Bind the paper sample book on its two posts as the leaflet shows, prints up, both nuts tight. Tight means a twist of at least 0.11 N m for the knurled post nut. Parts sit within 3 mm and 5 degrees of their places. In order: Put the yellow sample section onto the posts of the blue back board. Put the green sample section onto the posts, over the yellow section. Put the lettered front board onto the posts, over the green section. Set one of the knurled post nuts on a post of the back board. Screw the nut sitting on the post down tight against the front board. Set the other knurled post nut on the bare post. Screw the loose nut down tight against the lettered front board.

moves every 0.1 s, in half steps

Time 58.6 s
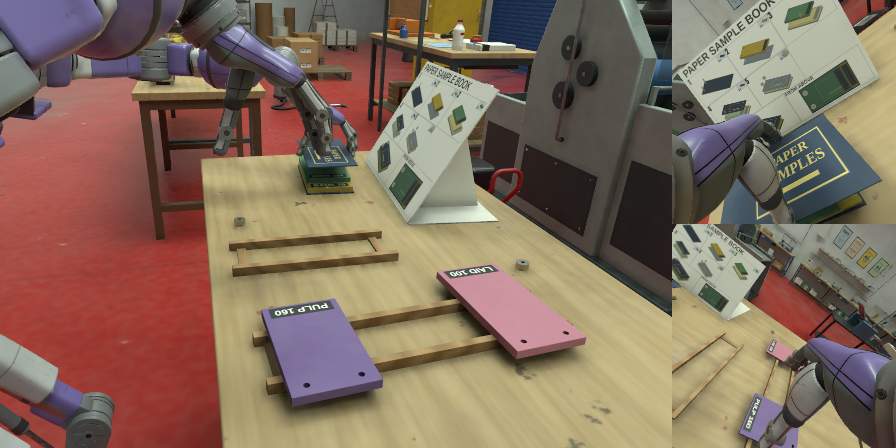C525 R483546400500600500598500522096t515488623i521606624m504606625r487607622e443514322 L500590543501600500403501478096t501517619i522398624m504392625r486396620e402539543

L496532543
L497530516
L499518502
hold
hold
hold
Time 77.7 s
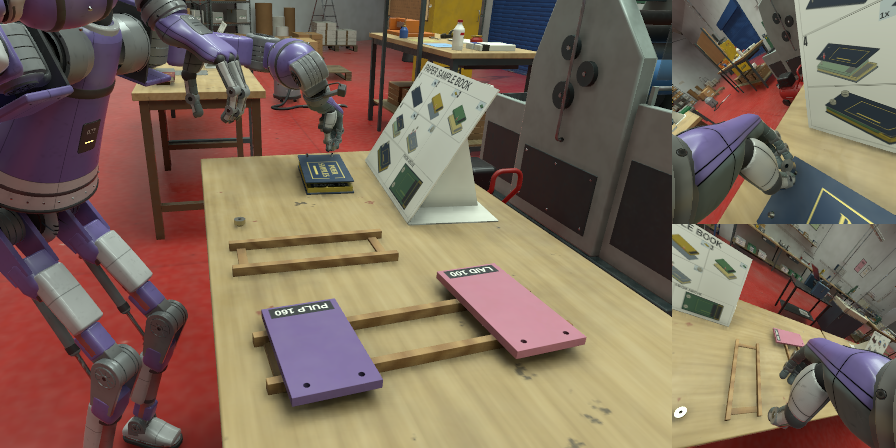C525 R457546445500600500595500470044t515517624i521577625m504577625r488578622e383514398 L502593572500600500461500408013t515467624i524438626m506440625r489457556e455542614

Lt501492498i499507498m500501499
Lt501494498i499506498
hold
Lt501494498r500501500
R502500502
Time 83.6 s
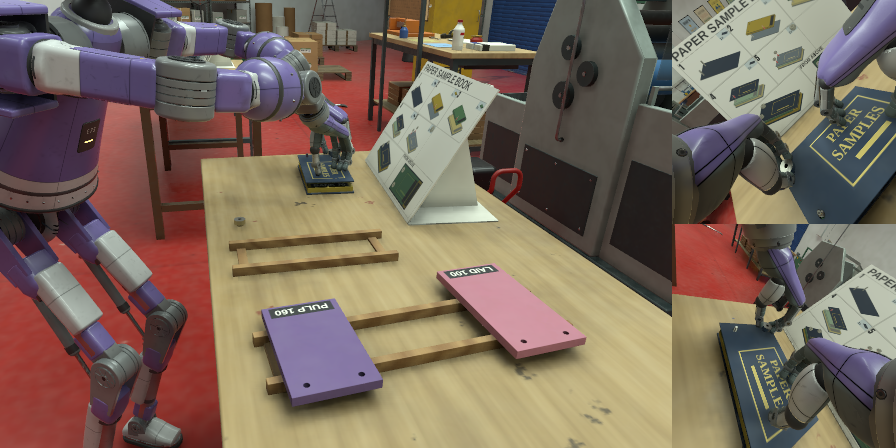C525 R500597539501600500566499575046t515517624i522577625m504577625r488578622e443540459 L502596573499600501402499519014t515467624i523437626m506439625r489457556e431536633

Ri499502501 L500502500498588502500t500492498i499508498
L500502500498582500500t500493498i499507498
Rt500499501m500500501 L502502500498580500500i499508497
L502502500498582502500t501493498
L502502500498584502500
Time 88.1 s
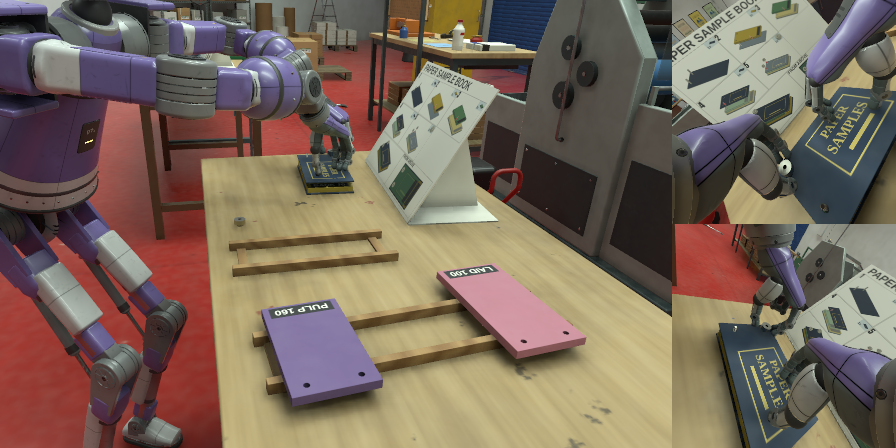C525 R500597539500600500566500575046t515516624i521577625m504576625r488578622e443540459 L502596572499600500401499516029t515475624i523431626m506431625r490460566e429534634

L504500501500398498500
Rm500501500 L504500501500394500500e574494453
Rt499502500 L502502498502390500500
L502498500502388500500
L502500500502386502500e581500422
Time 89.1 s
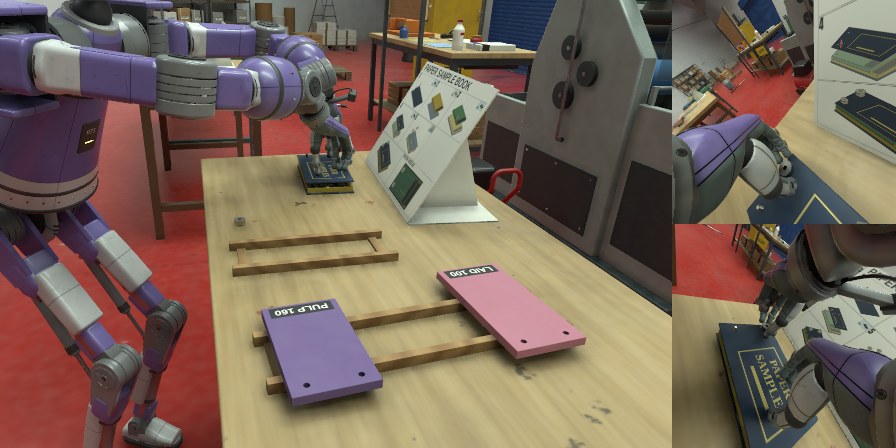C525 R500597539500600500566500575046t515516624i521577625m504577625r488578622e443540459 L502596572500600500479500402029t515475624i523431626m506431625r490460566e458535610

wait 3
L502500500
hold
Rt499503500i501497500
L502502500
hold
Lt500497500i500503500m500502500
Ri500498500 Lt500495500i500506500m500505500
Lt500495500
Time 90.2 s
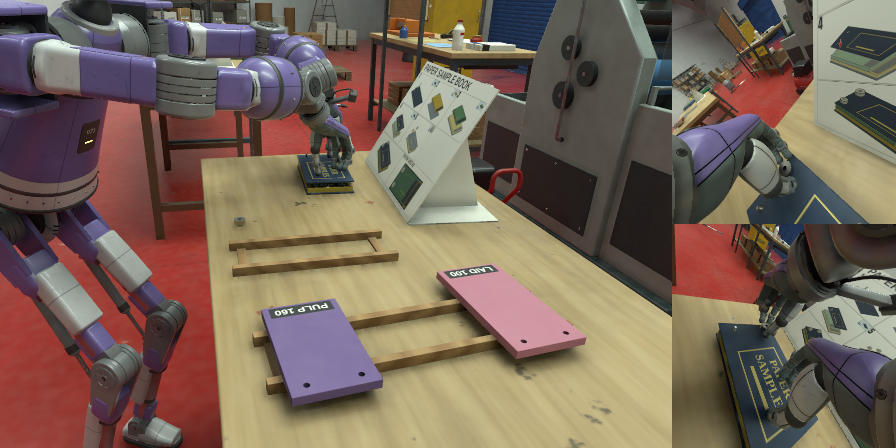C525 R500597539500600500566500575045t515517624i522576625m504577625r488578622e443540459 L503596572500600500479500402024t515473624i524434626m506433625r490460566e458535610

Lt500495500i500506500m500505500
Lt500498500i500502500m500502500
Lt501493498i500504499m500503499
Lt502485495i499507497m500506497r500500497
Ri499498500
L502500500500504500500t501485495m500506497r500500497
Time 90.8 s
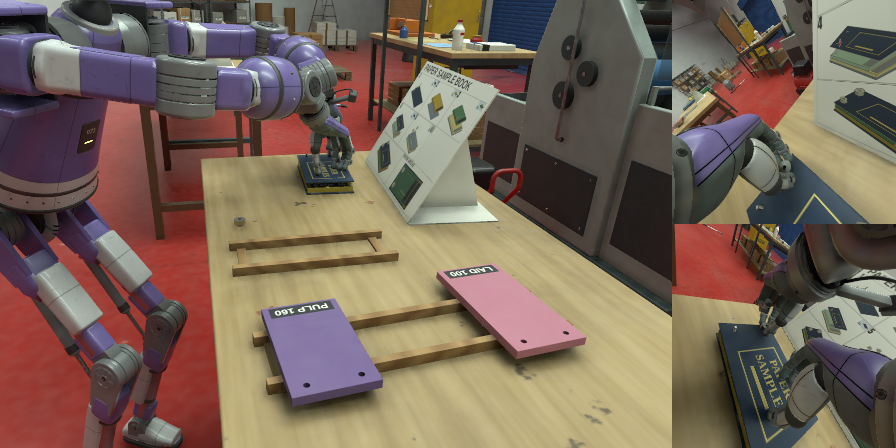C525 R500597539500600500566500575045t515517624i521577626m504577625r488578622e443540459 L503596572500600500479500402014t515468624i523440625m506438624r490460563e458535610

L502500500500542500500t501483494i499507498m500507497r500500497
Rt500503500 L502500502498584500500t501482494m500508497
L502500502498608500500t502481493i499508497r500500497e439490569
L502500502500614500500t502480493r500499497
Ri500498499 L502500502500612500500t501481493m499507497
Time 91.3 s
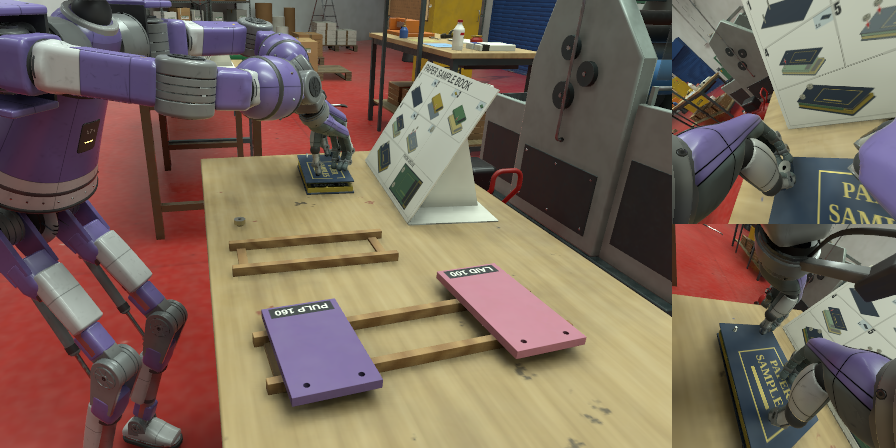C525 R500597539500600500566500575045t515517625i521577626m504577625r488578622e443540459 L503597572499600500420499440013t516468624i524441624m507439624r490460559e447534622

L502500502498614498500t501482494i498506498r500499498
Rt500502500 L502498502498610498500t501483494r500499498
Ri500501500 L502500502498604500500t500484494i499506498m500506497
Ri500502501m501499500 L502500502498596500500r500499499
R500510498t500501500 L502500502498588500500r500499499
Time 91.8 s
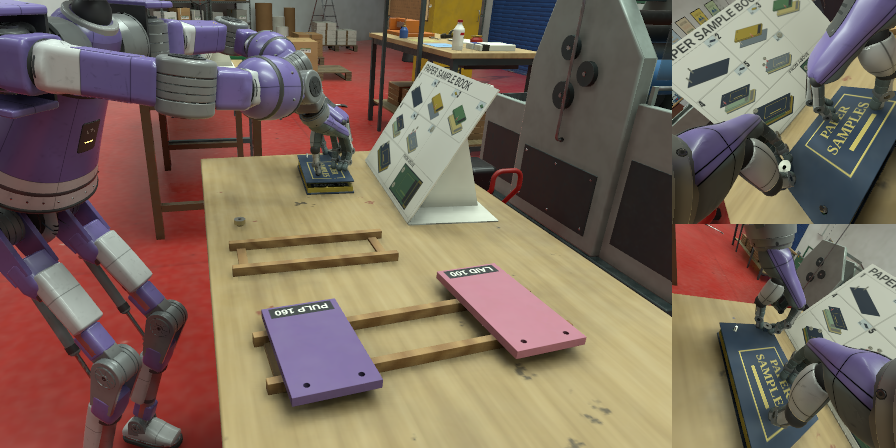C525 R500597539500600500566500575044t515518624i521575625m504577625r488578622e443540459 L502597572499600500405499531013t516467624i524440625m506438624r490458557e429534634

L504500501498580500500
L504500501498578500500t500483494i498508497m499508497
Ri501502500 L504500501498578500500t500481493i498510497m499509497
L504500501498580500500t500480493
Rt501500500i501503500 L504498501498588500500m500509497e546494477
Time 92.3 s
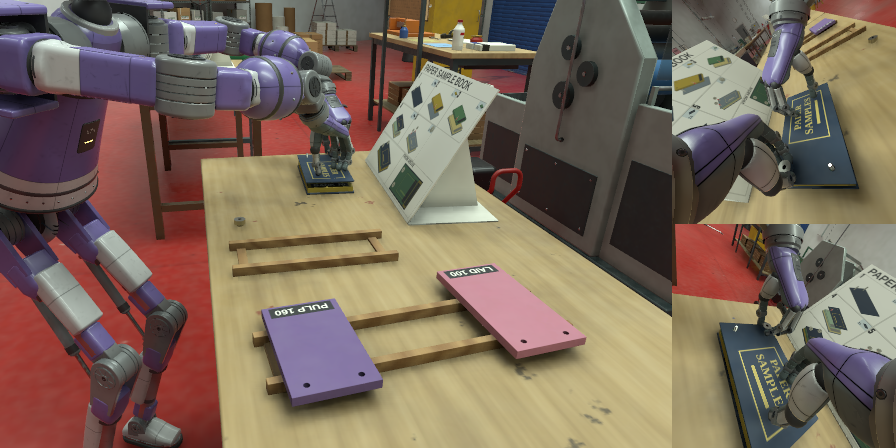C525 R500597539500600500566500575043t515518624i521576625m505576625r488578622e443540459 L502597573499600501449499586013t516467623i524440625m505439624r490457556e432534633

Rt500499500 L504498499498598500500t499481494
L504498499498604500500t499482494i499509497
L504500499498608502500t499484494i499508497m500508497
Rm499501500 L502500498500612502500t499485495i499507498m500507497
Ri500503501 L503500496500614500500t499487496i498506498m500506498e580500417
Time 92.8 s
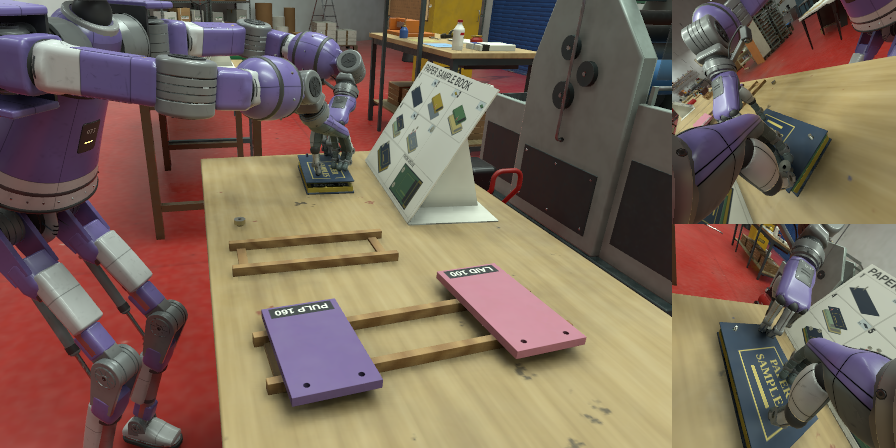C525 R500597539500600500566500575044t515518624i521576625m504576625r488578622e443540459 L503596573500600500541500591013t515467624i524440625m506438625r490457556e450535620

L503500496500616500500t499488496
Rt499499500 L503498496500614500500i499505498m500505498
L501500496500614502500t499489496e546496426
Rt499498500 L501500496500616502500
Ri500504500 L501498496502614500500t499488496
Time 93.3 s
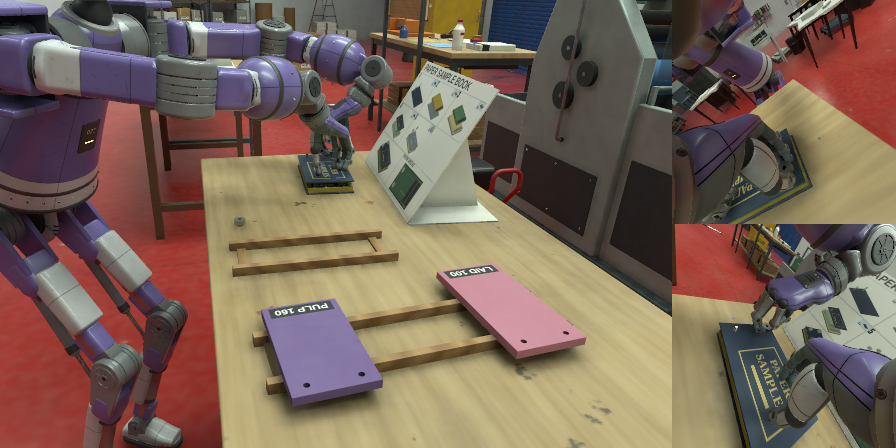C525 R500597539501600500566500575044t515517624i521575625m504577625r488578622e443540459 L503597573500600499599500511014t515468624i524441625m506439625r490457556e464534601

Ri500505500 L501498496502614500500t499485495i499506498m500506497e515488470
L501498496502584500500t499483495i499507498m500507497
L501498496500542500500t499482494
Lm500508497
Rm501499501 Lt499484495
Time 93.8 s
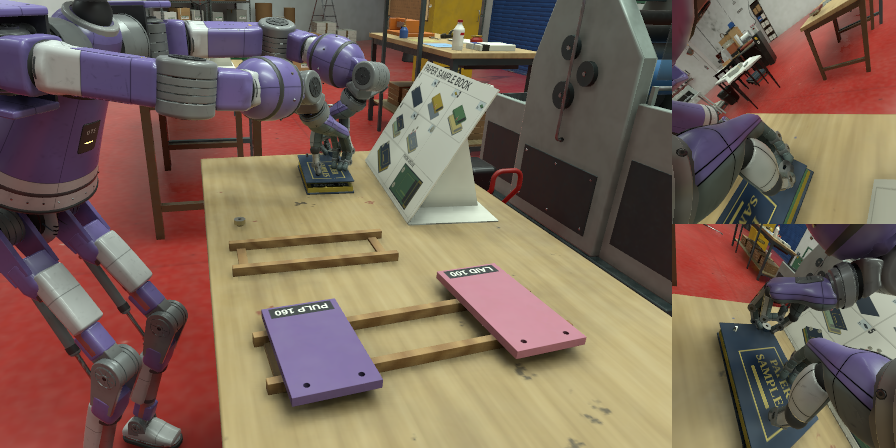C525 R500597539500600500566500575045t515517624i521577625m504577625r488578622e443540459 L503596573500600499588499453013t515467624i524441625m506438625r490457556e466532597

Lt499486495m499507497
Rt499498501i500504501 L498498498502496502500t499493498i499503499m499503499
Rt499498501 L496498497500492502500t500500499i500499500m499500500
L496498497500466500500t500501500m501499500
Ri499501500 L496498497500424500500t500501500i500498500m501498500e494504511
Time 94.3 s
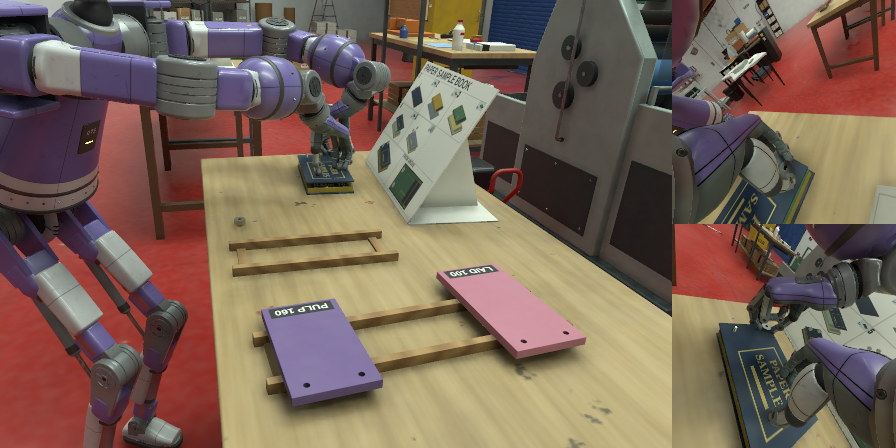C525 R500597539501600500566500575046t515517625i521579626m504577626r488578622e443540459 L503596572500600500593500463016t515470624i524439625m506438625r490457556e466533598

L498500500500396500500t500501500i500498500m501497500
L502500500500390500500t500502500i500497500m500496500
Rt499498500i500499500m500501500 L500502500500388502500t501502500i500497500e472506552
L500500500500388502500
L500500502500388500500i500497500r500501502
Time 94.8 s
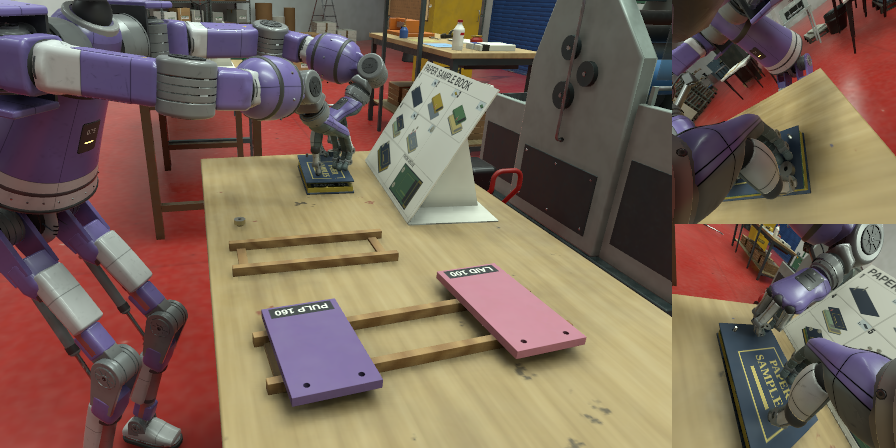C525 R500597539500600500566500575046t515517625i520579626m504576626r488578622e443540459 L502596572500600500582500558023t515473624i524436625m507433625r490457556e459534609

Ri501498500m500501500 L502498500500388500500t500501500r500501505e433494581
L500500500498388500500r500501505
L500500500498388500500m500499500r500501506
Ri501498500 L500500500498392500500i499499500r500501505
Ri501497500 L500498500500394500500r500501504
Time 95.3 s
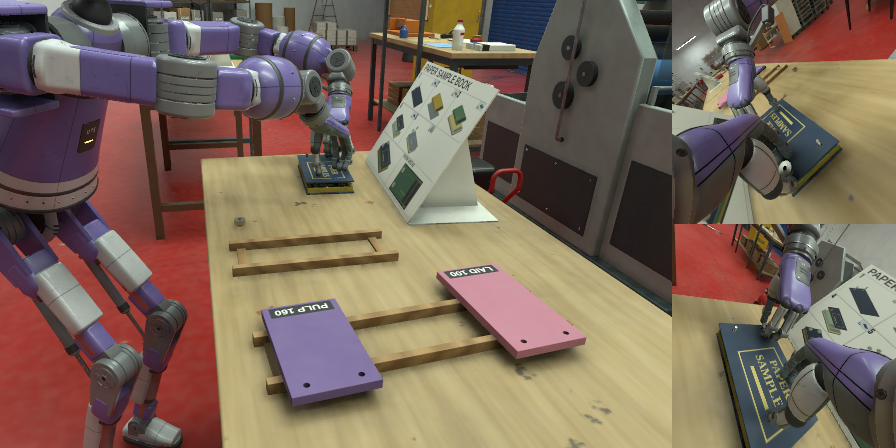C525 R500597539500600500566500575046t515516625i521578626m504577625r488578622e443539459 L502596573499600500495500600026t515473624i524433625m507433625r490459563e440534628

Rm499500500 L500500500500402500500
L500500498498414498500r500500501
L500500498498420498500r500500501
Rt499499500i500497500 L500500498500424500500
Rt499499499m501500500 L500500498500424500500
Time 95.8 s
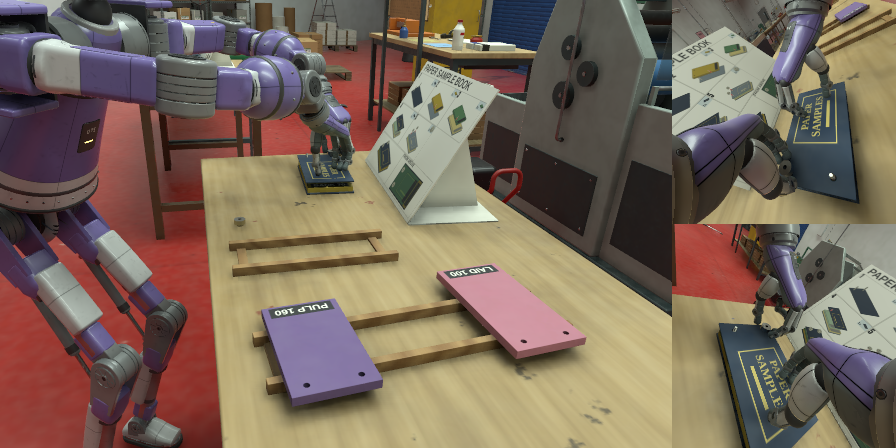C525 R500597539500600500566500575046t515516625i522577626m503577625r488578622e443540459 L502596572499600500425499566026t515474624i523432625m507432625r490460566e428534635

Ri499497499 L502500498500422500500
L502500500500416500500
L502500500500408500500
L502500498500400498500e553496472
Rt500500501 L504498499500394498500
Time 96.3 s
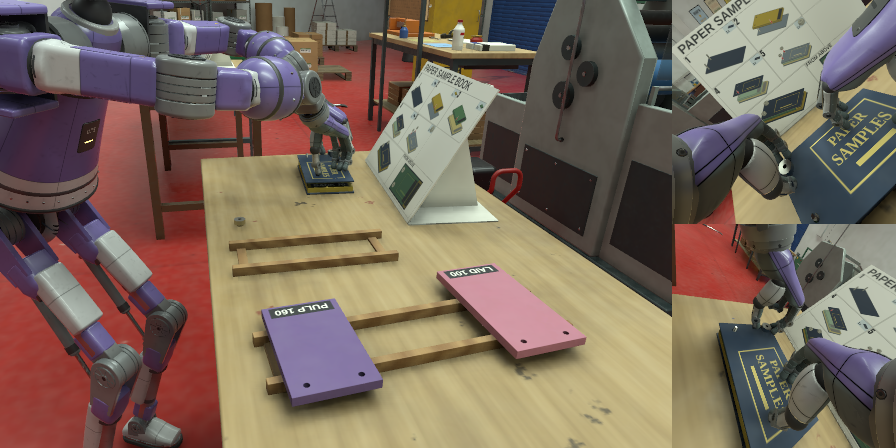C525 R500597539501600500566499575045t515516624i521575625m504577625r488578622e443540459 L502596572499600499400499493026t515474624i523432625m507432625r490460566e434534632

L504498501502388500500e586494439
L502502500502386502500
Rt500500501i500502500m499499500 L502500500502400500500
L500500500502440500500e543498456
hold
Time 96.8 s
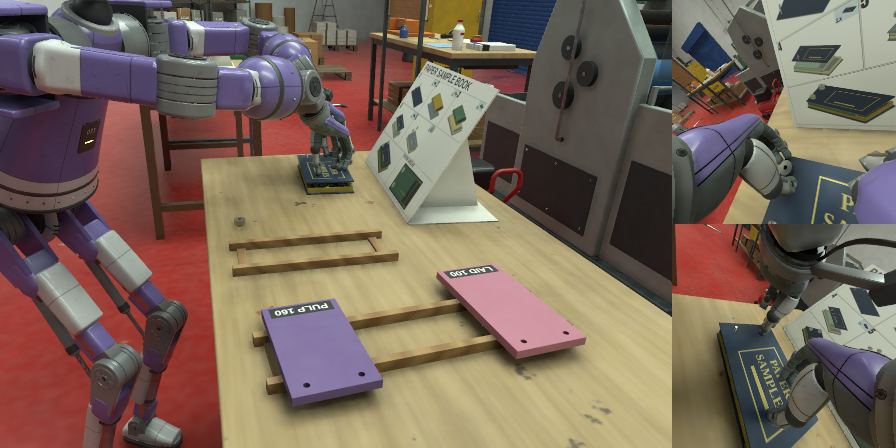C525 R500597539500600500566500575045t515517625i521576625m504577625r488578622e443539459 L502596572500600499440500420026t515474624i523432625m507432625r490460566e452533618

Ri500501501 L500500500
hold
Rt500500499 Lt500497500i500503500m500503500
Lt500496500i500504500m500504500
Rm501500500 Lt500496500i500504500m500504500
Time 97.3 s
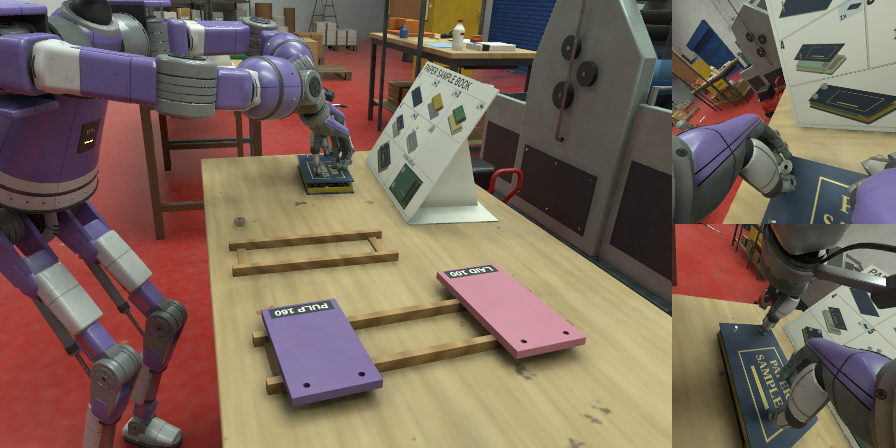C525 R500597539501600500566500575045t515517624i521577625m503576625r488578622e443540459 L502596572500600500441500419020t515471624i523435625m507435625r490460566e452533617

Ri501500500 Lt500496500i500504500m500504500
Lt500497500i500504500m500504500
Lt500493498i500503499m499503499r500500499
Rt500500501 Lt502481493i499508497m499508496r500500497
Ri500501500 Lt503474489i498511495m499511494
L502502500500512500500t502477491i498510496m500510495r500500497
L502500500500554500500i498511497m500511496r500500497
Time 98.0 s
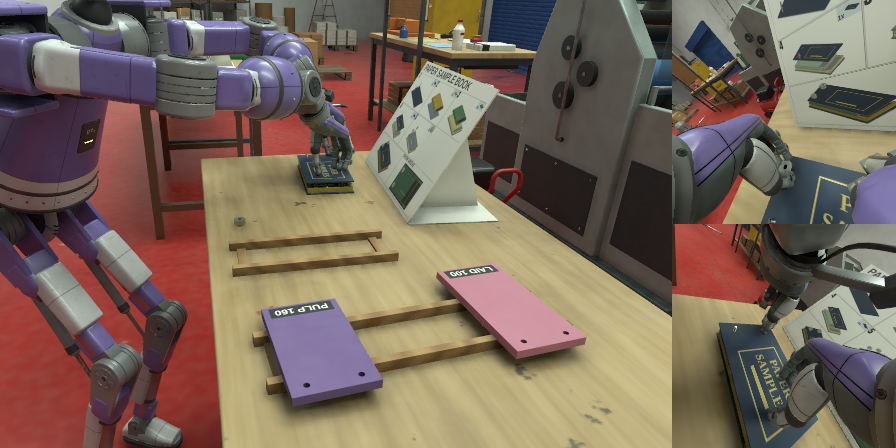C525 R500597539500600500566500575045t515517624i521577625m504576625r488578622e443540459 L502596572500600500438500421013t516466623i523439624m506438624r490460563e452533618

L502500502500594500500t500484495i499508498m500508497
L502500502498612500500t501482494i499509498m500509497r500500497
L502500500498612500500i499509497r500500497
Rt500499500 L500502500500608500500t501481493
L500502500500602500500t501483494i499507498m499508497r500499498
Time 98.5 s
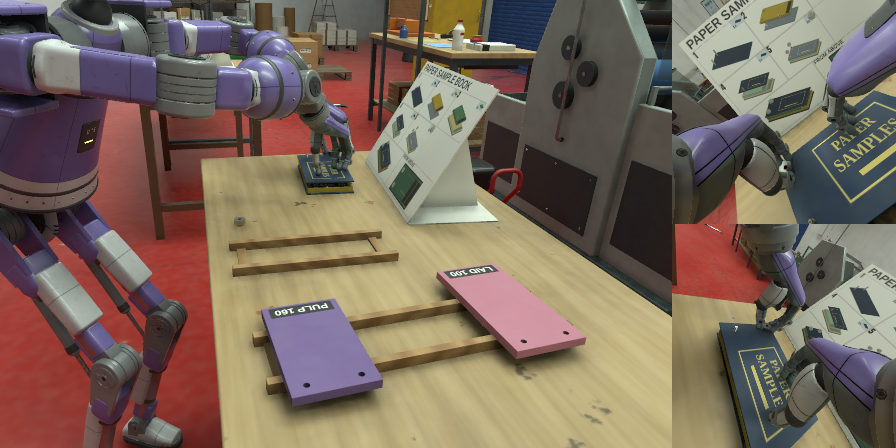C525 R500597539500600500566500575045t515517625i521577625m504576625r488578622e443539459 L502596572499600500400499503013t516467624i524439625m507438625r490460558e433534632

L500502500498590500500t501484495r500499498
Rt500499500 L500502500498584500500t501485495i499506498m499508497
L502502500498580500500t501486495m500507497r500499499
Rm499501500 L502502500498580500500
L500502498500578500500t501486496r500498499
